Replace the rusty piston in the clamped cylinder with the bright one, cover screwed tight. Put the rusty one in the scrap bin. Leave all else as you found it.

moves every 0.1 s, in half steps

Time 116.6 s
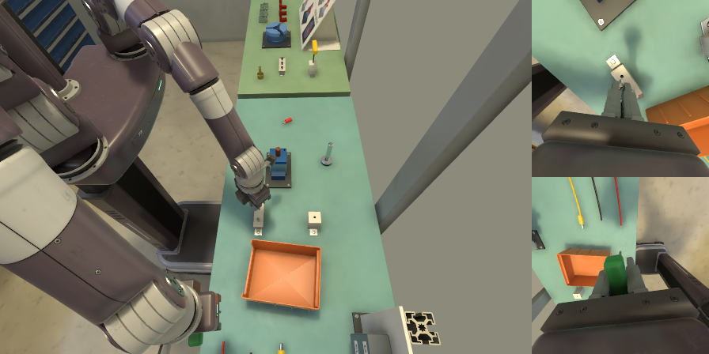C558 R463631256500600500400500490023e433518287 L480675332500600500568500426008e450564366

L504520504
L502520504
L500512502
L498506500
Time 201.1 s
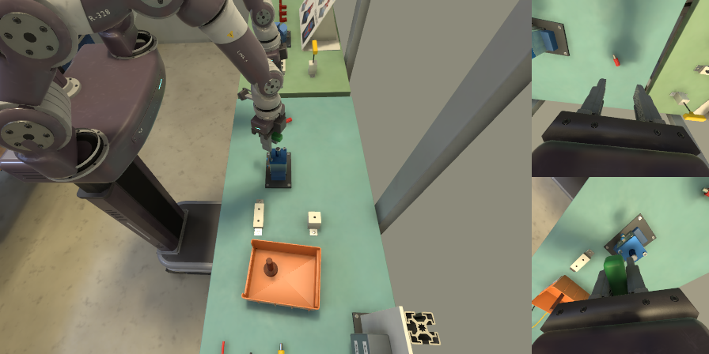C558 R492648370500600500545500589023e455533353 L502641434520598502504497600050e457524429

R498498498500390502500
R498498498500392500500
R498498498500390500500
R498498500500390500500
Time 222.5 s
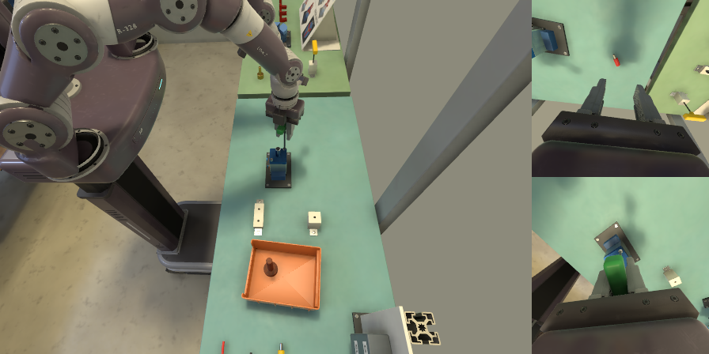C558 R503648380500600500590500457023e459541358 L502641434520598502504497600050e457524429

R498494498500414500500
R498496498500392500500
R498498498502390500500
R500498498502390502500
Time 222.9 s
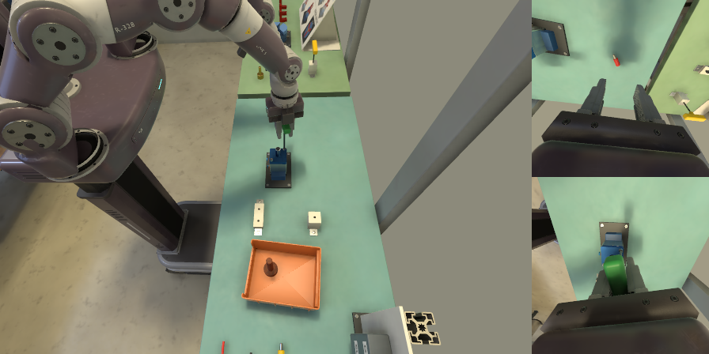C558 R503647380500600500596500528023e459540357 L502641434520598502504497600050e457524429

R500498498500390500500
R498498498500390500500
R496498498500390500500
R498498498500390500500
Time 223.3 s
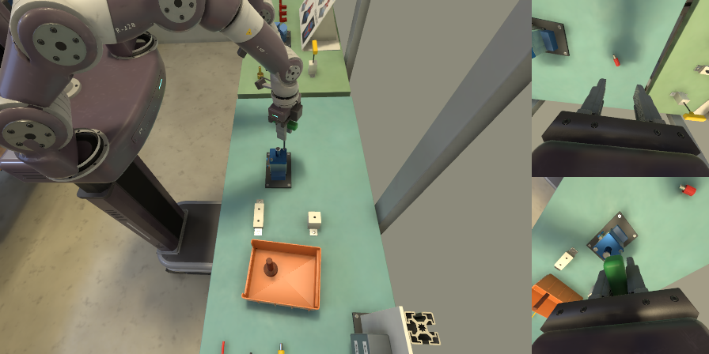C558 R503647380500600500545500589023e459541357 L502641434520598502504497600050e457524429

R498498498500390500500
R498498498500390500500
R498498498500390500500
R498498500500390500500
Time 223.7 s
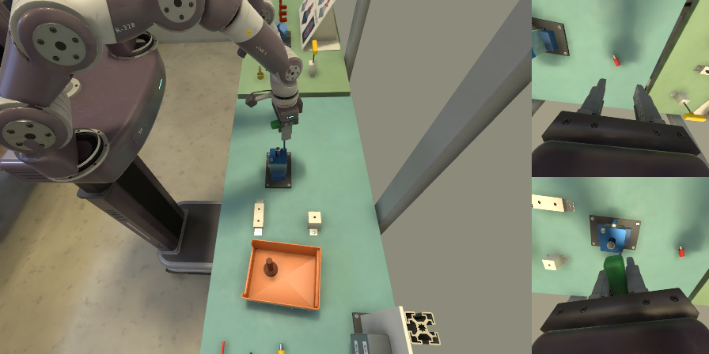C558 R503648380500600500465500594023e459541357 L502641434520598502504497600050e457524429

R498498500500390500500
R498498498500390500500
R498498498500390500500
R498498498500390500500
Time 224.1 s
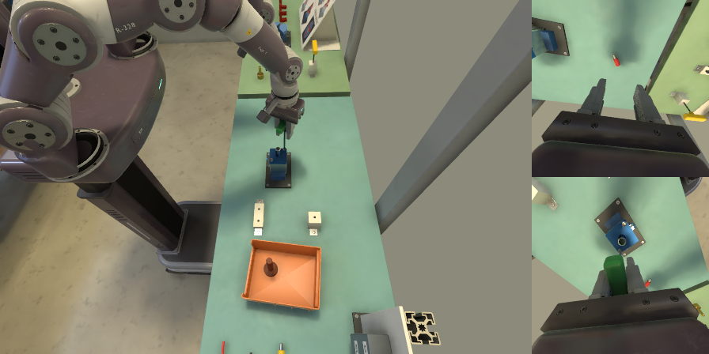C558 R503648380500600500408500538023e459541358 L502641434520598502504497600050e457524429

R496498498500390500500
R496498498500390500500
R498498498500390500500
R498498498500390500500
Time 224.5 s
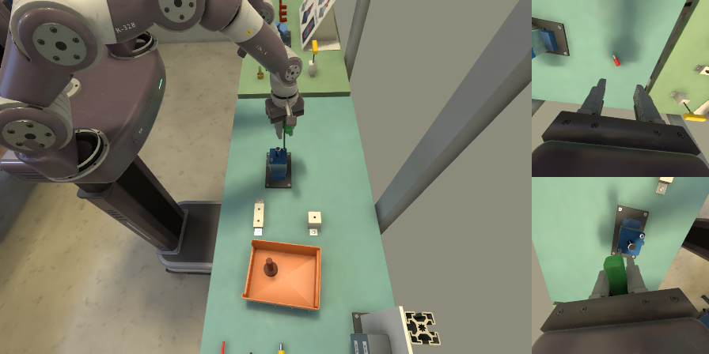C558 R503648380500600500409500458023e459541358 L502641434520598502504497600050e457524429

R498498498500390500500
R496498498500390500500
R496498496500390500500
R498498496500390500500
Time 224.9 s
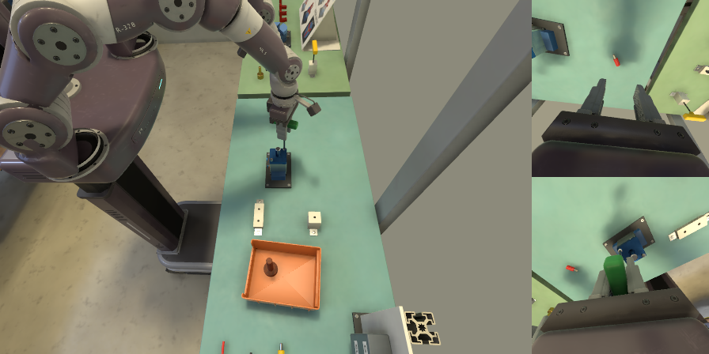C558 R503648380500600499468500405023e459541358 L502641434520598502504497600050e457524429

R498498498502398500500
R498504498502436500500
R498508498500476500500
R498506498
